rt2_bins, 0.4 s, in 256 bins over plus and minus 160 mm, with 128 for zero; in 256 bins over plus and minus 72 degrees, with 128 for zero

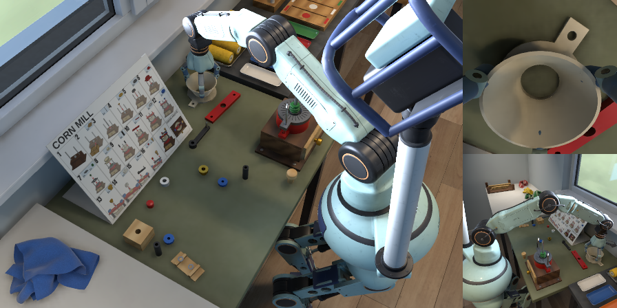R 469 -433 44, 1 0 -100, -94 33 -1, 88, tips 0 -55 146, 44 25 147, -44 25 147. Base. Camera 219 774 1190, 7 -62 -78, -99 -12 0

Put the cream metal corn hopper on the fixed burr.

0 128 130 181 128 128 128 123 128 128 128 128 128 128 128 128 128 128 128 128
